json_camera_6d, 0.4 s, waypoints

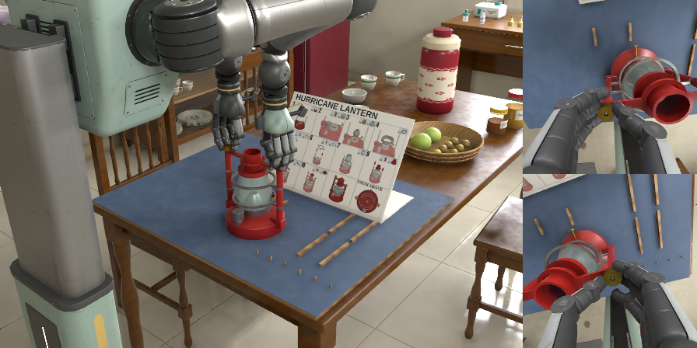R 37 -34 1485, 3 90 44, 61 34 -72, 15, tips 0 -13 146, 23 12 149, 0 20 151, -23 8 147. L -83 -84 1592, 2 89 45, 61 34 -71, 13, tips 0 11 146, 23 -8 147, 0 -20 151, -23 -16 150. Base. Camera 863, -3 -90 -44
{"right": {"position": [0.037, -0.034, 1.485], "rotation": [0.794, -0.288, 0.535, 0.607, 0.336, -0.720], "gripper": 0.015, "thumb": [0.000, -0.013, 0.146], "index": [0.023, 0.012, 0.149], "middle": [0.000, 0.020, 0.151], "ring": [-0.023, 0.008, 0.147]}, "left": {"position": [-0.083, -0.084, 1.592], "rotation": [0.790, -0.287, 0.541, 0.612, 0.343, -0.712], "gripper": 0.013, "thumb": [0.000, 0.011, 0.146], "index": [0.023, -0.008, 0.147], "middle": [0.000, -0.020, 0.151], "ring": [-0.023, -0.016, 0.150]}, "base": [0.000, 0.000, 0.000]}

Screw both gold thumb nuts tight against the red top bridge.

{"right": {"position": [0.036, -0.036, 1.491], "rotation": [0.987, -0.090, 0.135, 0.161, 0.438, -0.885], "gripper": 0.002, "thumb": [0.000, -0.005, 0.143], "index": [0.022, 0.007, 0.147], "middle": [0.001, 0.004, 0.146], "ring": [-0.023, 0.008, 0.147]}, "left": {"position": [-0.083, -0.080, 1.587], "rotation": [0.984, -0.103, 0.143, 0.174, 0.435, -0.884], "gripper": 0.000, "thumb": [0.000, -0.015, 0.132], "index": [0.023, -0.008, 0.147], "middle": [0.000, -0.001, 0.146], "ring": [-0.022, 0.001, 0.145]}, "base": [0.000, 0.000, 0.000]}
